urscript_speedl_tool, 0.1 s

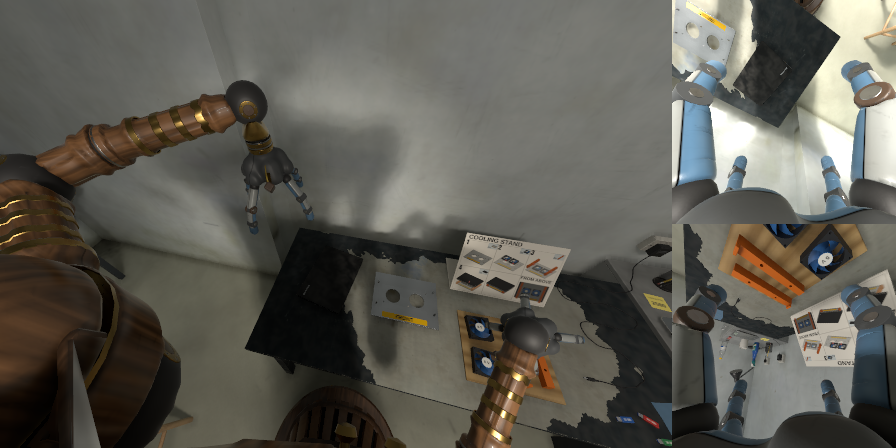R 617 760 236, 64 73 25, 13 -42 90, 195, tips 0 -110 179, 109 0 179, 0 110 179, -109 0 179. L -171 455 503, 5 100 1, -47 3 -88, 195, tips 0 110 179, 110 0 179, 0 -110 179, -110 0 179. Base. Camera 1051, 0 73 68, 100 0 0

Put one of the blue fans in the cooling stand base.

speedl(in_tool([0.037, -0.103, 0.012, 0.19, 0.37, 0.06]), a=5) # right
rq_move(0) # right
set_thumb([0.000, 0.000, 0.000]) # right
set_index([0.000, 0.000, 0.000]) # right
set_middle([0.000, 0.000, 0.000]) # right
set_ring([0.000, 0.000, 0.000]) # right
speedl(in_tool([0.000, 0.000, 0.000, 0.00, 0.00, 0.00]), a=5) # left
rq_move(0) # left
set_thumb([0.000, 0.000, 0.000]) # left
set_index([0.000, 0.000, 0.000]) # left
set_middle([0.000, 0.000, 0.000]) # left
set_ring([0.000, 0.000, 0.000]) # left
set_base([0.000, 0.000, 0.00])
